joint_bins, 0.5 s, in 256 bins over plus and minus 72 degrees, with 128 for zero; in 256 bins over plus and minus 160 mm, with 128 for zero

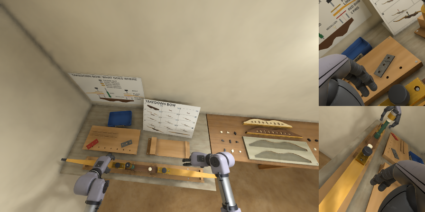R joints -14 12 114 48 -90 -75, 304 -218 146, 0 1 -100, 13 99 1, 96, tips 15 -12 123, 26 106 124, 5 106 125, -11 40 66, -27 38 59. L joints -31 13 116 11 -47 0, 304 315 132, 0 0 -100, -100 9 0, 50, tips 14 -14 124, 23 -79 126, 5 -79 125, -11 -40 66, -27 -37 59. Torso joints 719. Base. Head 0 58. Camera 229 0 968, 53 0 -85, 0 -100 0

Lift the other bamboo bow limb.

128 128 128 128 128 128 255 128 128 128 128 128 128 128 128 128 128 128 128 128 128 128 127 130 132 129 126 130 134 128 128 128 128 128 128 128 128 128 128 128 128 128 128 128 128 128 128 128 128 128
